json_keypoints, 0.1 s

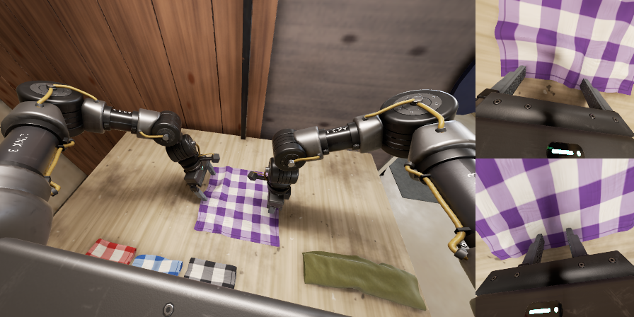R 436 -54 833, 0 0 -100, 100 0 0, 44. L 469 195 836, 0 -30 -95, -100 0 0, 108. Base. Camera 125 14 1448, 63 12 -77, 18 -98 0
{"right": {"points": [435.5, -53.8, 953.5, 403.6, -53.9, 833.4, 468.0, -53.8, 833.6]}, "left": {"points": [468.9, 231.2, 951.0, 404.9, 195.4, 836.5, 532.8, 195.3, 836.5]}, "base": [0.0, 0.0, 0.000]}

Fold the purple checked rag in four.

{"right": {"points": [435.6, -54.1, 951.6, 403.8, -54.0, 831.5, 468.2, -53.9, 831.7]}, "left": {"points": [465.5, 227.0, 960.7, 406.5, 196.9, 844.5, 524.5, 196.7, 844.6]}}
